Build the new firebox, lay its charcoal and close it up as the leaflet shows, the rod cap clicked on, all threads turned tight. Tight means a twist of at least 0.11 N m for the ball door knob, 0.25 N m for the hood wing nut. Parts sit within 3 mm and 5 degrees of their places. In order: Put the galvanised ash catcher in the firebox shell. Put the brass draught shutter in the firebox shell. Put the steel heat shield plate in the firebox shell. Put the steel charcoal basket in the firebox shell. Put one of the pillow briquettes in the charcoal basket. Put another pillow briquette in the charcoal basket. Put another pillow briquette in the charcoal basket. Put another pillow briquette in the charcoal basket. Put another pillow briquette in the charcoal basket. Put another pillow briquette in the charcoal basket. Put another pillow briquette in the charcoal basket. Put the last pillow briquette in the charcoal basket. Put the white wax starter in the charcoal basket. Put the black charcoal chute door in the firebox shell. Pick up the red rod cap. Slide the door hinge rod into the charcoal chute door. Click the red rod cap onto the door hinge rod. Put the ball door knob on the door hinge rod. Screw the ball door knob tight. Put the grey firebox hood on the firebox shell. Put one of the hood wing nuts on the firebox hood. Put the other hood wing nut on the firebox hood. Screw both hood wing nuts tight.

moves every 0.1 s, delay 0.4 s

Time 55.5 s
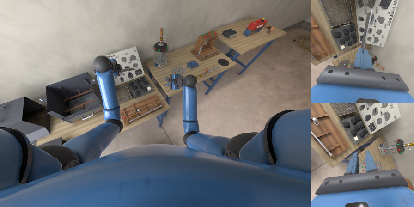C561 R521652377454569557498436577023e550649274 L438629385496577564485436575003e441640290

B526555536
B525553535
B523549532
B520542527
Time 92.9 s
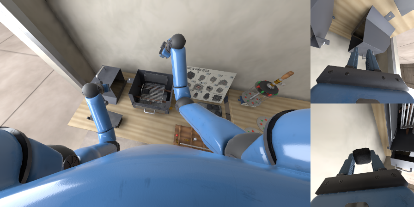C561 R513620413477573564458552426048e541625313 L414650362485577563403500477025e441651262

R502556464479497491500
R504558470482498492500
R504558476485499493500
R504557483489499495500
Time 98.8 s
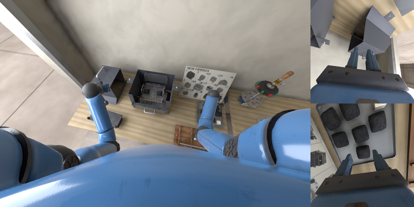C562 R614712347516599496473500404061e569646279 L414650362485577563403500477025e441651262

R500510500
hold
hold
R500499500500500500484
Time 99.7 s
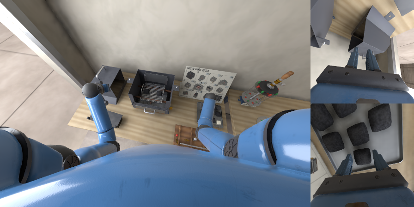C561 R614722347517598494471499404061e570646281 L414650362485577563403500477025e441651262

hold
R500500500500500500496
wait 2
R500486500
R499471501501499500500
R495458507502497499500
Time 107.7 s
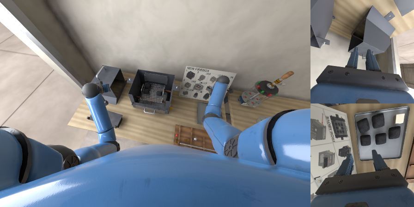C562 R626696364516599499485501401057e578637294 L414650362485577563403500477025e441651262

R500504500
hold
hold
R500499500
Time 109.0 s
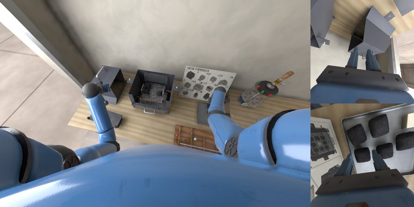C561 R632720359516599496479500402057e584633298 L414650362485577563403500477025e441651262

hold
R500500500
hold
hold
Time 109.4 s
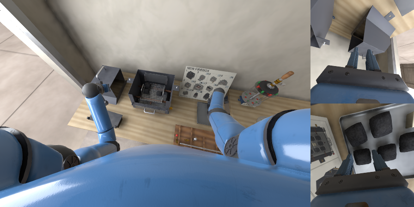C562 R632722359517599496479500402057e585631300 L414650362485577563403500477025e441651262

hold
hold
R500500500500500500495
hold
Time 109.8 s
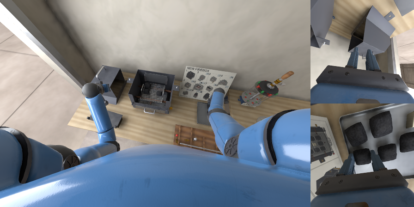C562 R632722360516599497479500402049e585631299 L414650362485577563403500477025e441651262

hold
R500486500
R499469501500499499500
R496455503500497498500
R492445506501494498500
R485443515502489496500
R477447524503484493500
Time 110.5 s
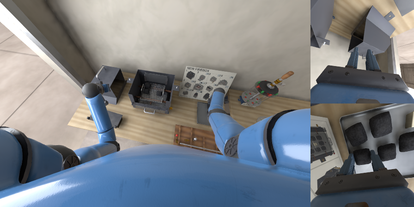C562 R632720360517599497479500402049e584632298 L414650362485577563403500477025e441651261

R470453532502481492500
R464460536502479492500
R459465537501477493500
R455469534500478494500
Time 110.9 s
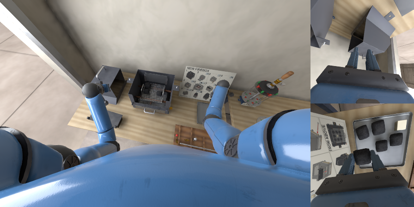C561 R629698364521598501489503401049e578638293 L414650362485577563403500477025e441651262

R451470531500478495500
R448472527499479496500
R446474523498480496500
R443475519497480497500
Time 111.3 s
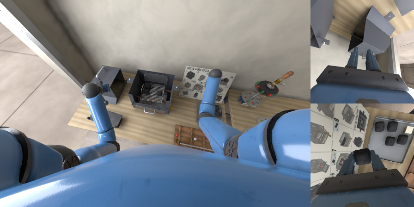C562 R613679378531594512521506402049e570638296 L414650362485577563403500477025e441651261

R441478514496480498500
R440479510495480498500
R439482505495481498500
R437484502494481499500
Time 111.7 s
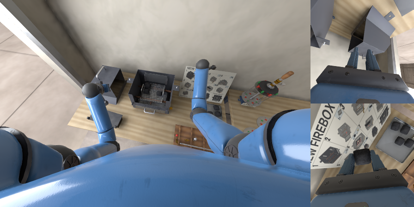C561 R590667391532592521552501414049e561635303 L414650362485577563403500477025e441651262

R437488498493481500500
R437493496492482500500
R437502494491483499500
R439512494491483499500
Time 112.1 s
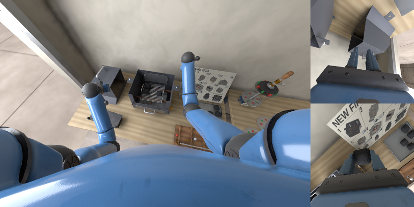C562 R564658396529593524575493434049e551632307 L414650362485577563403500477025e441651261

R448528497492486499500
R459540500493489499500
R473545501496493499500
R486543503498496500500
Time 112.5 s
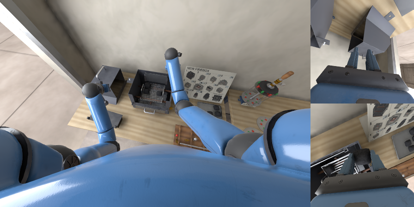C561 R535655394524595519590486459049e539627310 L414650362485577563403500477025e441651262

R493538503499498500500
R495530502
R498517501
R500505500500500500500
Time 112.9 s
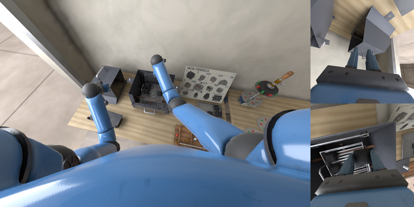C562 R516671394524596513595480477049e531623312 L414650362485577563403500477025e441651262

hold
hold
R500509500
R500519499
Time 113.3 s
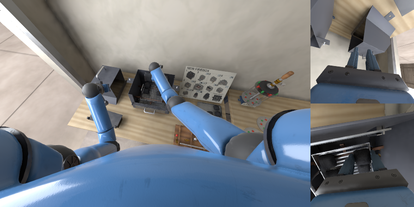C562 R514684394524596513596479479049e529621313 L414650362485577563403500477025e441651261

R500519499
R500515500501501500510
R500508500501501500506
hold
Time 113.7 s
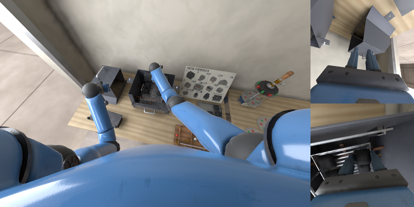C561 R514686395524596512596479479049e529621313 L414650362485577563403500477025e441651262

hold
hold
hold
hold
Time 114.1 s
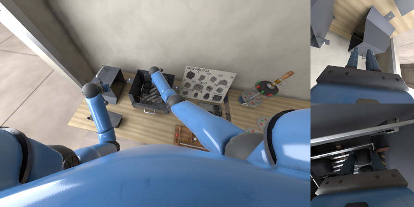C562 R514692394524596513595479478048e529620314 L414650362485577563403500477025e441651261

hold
R498486498
R496470497
R500455497501503501503
R509447498501507502500
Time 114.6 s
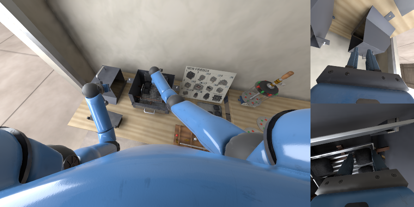C562 R514692394524596513595479478055e529620314 L414650362485577563403500477025e441651261

R522448499503514502500
R534454500505521503500
R542467500505525504500
R546479501505526504500
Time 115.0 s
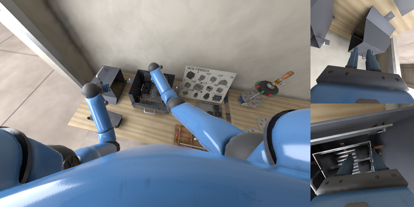C562 R513680393523596513595480477055e529623311 L414650362485577563403500477025e441651261

R548487501505527503500
R548493500505527503500
R547498499505527503500
R547500498505526503500
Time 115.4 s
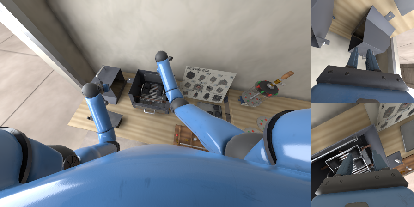C561 R526661393522597513586487450058e535625312 L414650362485577563403500477025e441651262

R548503497505526503500
R549506495504527503500
R548508494504527503500
R548509493504527503500
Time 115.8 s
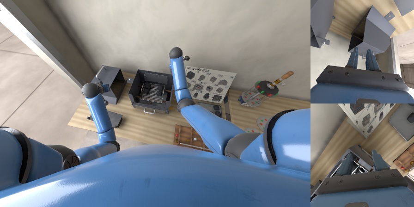C562 R547657393522597512558497419058e545627312 L414650362485577563403500477025e441651262

R548511490504526503500
R547513488504526503500
R547514486504527503500
R547515484503527503500
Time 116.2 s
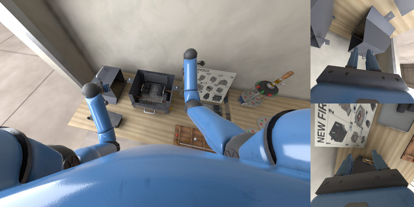C562 R569660391521597509521505402058e555629310 L414650362485577563403500477025e441651262

R546518482503526503500
R544519480503526503500
R543520477503527504500
R542521476503527504500
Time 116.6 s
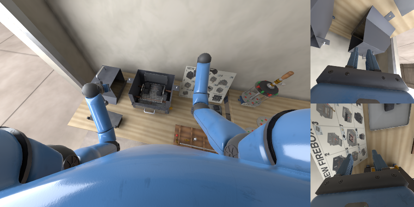C562 R590665386520598507479511403058e565631307 L414650362485577563403500477025e441651262

R541524474502527503500
R539525472501526503500
R538526470501526504500
R536528468502526504500
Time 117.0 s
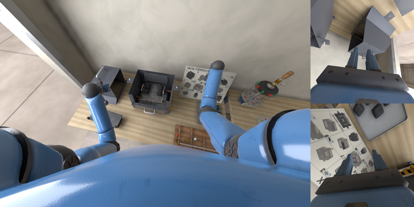C562 R610674377516599504441513420058e574633302 L414650362485577563403500477025e441651261

R533531466502527504500
R530533465501527504500
R527536465501525505500
R523539467501523504500
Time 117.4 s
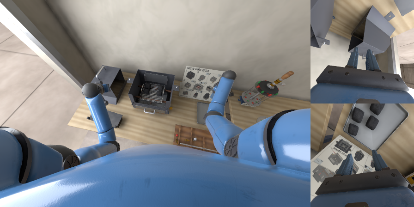C562 R628685365511599500413510451058e581635296 L414650362485577563403500477025e441651262

R515535475501517503500
R508527485500510502500
R504514493
R501503498500501500500
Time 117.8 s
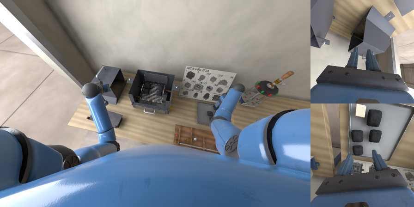C561 R641700350504600499401503490058e588636289 L414650362485577563403500477025e441651262

hold
hold
R500500500
hold
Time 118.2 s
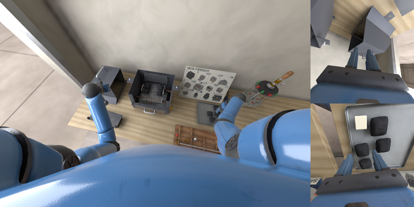C561 R646713342500600500400500508058e591636287 L414650362485577563403500477025e441651262

R500506500
R499516500500499500500
R499522500
R500521500
R500514500
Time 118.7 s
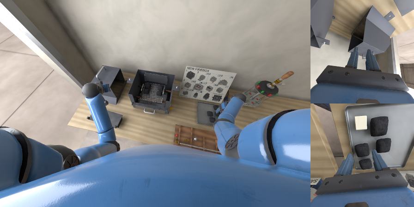C561 R646713342500600500400500509058e591636287 L414650362485577563403500477025e441651262

R500506500
hold
hold
R500499500501499500487
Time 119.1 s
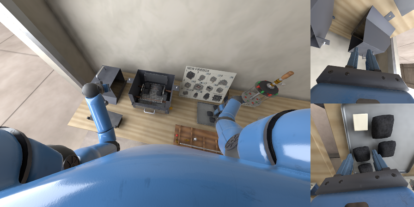C562 R646721342500600499400500508058e594633289 L414650362485577563403500477025e441651262

R500500500
R500500500500500500500
R500500500
hold
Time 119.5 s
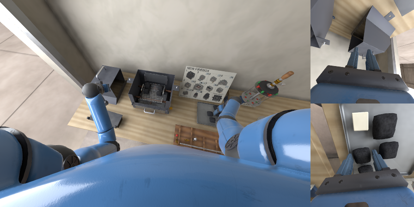C561 R646723342500600500400500508058e594633290 L414650362485577563403500477025e441651262

hold
hold
R500500499500500500496
hold
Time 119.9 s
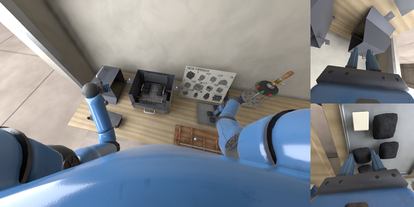C562 R646723342500600500400500507048e594633289 L414650362485577563403500477025e441651262

hold
R500500500
R500492500
R500478500
R497463502500499499500
R493451506501498499500
R486445512501495499500
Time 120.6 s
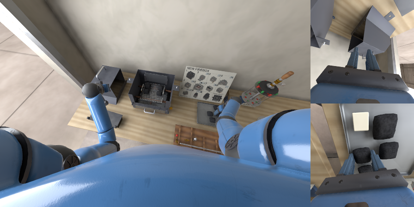C561 R646722342500600500400500507048e594633289 L414650362485577563403500477025e441651262

R479444520501492498500
R472449526502490497500
R466455531502488497500
R462461534502486497500
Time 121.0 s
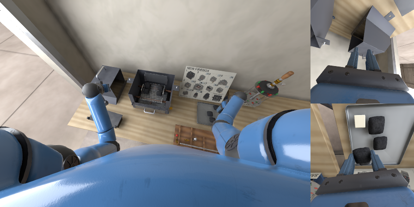C561 R644705344501600501400501505048e589638285 L414650362485577563403500477025e441651262

R459465537503485497500
R456470537503485498500
R453473535503485498500
R451475533503484498500
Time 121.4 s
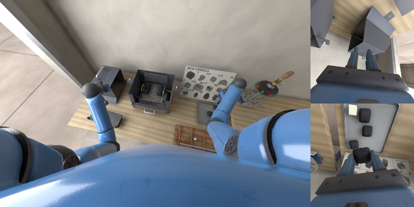C562 R631683356506600505401506488048e583639287 L414650362485577563403500477025e441651262

R449477532503484498500
R447480529502484498500
R444481527502484498500
R443483524502484498500
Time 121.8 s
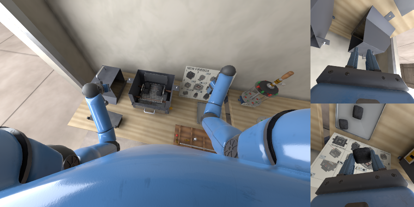C562 R611670371508599511407512466048e576637295 L414650362485577563403500477025e441651262

R442485521502484498500
R440486518502484498500
R439488515501484499500
R438490512500484499500
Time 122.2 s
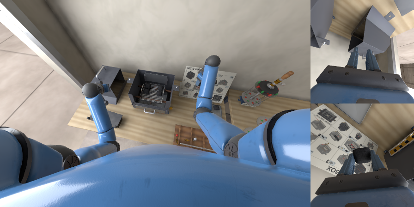C562 R587661384509598516418516445048e567634302 L414650362485577563403500477025e441651262

R438492509500485499500
R437495507501484498500
R436499505500484498500
R437505502500485498500
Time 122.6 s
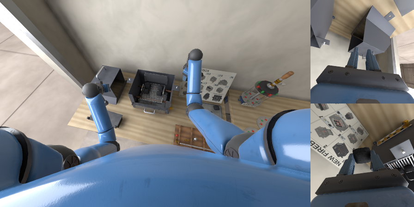C562 R560655392507598520435520426048e556632307 L414650362485577563403500477025e441651262

R438511501500485498500
R442521500499486498500
R448532501499488499500
R460541501499491499500
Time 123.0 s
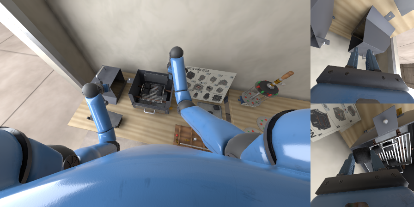C562 R531654395505598521455521413048e544628310 L414650362485577563403500477025e441651262

R474545501500494499500
R485542501500497500500
R492535501500498500500
R496523501
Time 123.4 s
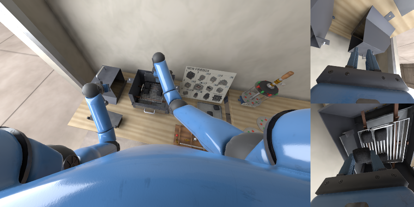C561 R507666395504598520474521406048e532625310 L414650362485577563403500477025e441651262

R499510500
hold
hold
R500510499
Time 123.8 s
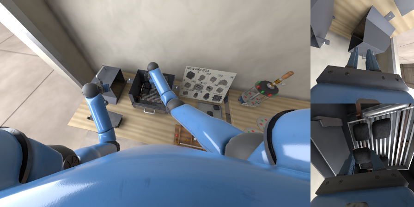C562 R500683396504598520480521404048e528624310 L414650362485577563403500477025e441651261

R500520498
R500519499
R500515500500499500510
R500508500500499500506
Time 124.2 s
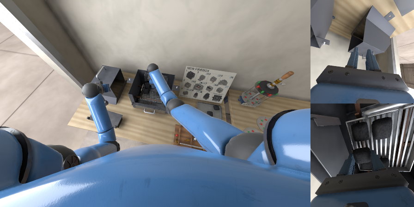C561 R500685396504598521479521404048e528624310 L414650362485577563403500477025e441651262

hold
hold
hold
hold
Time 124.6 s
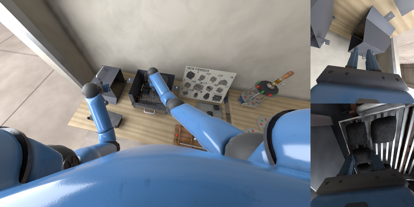C562 R500693396504598520480521404048e528623311 L414650362485577563403500477025e441651261

hold
hold
R500486497
R500470496500501500507
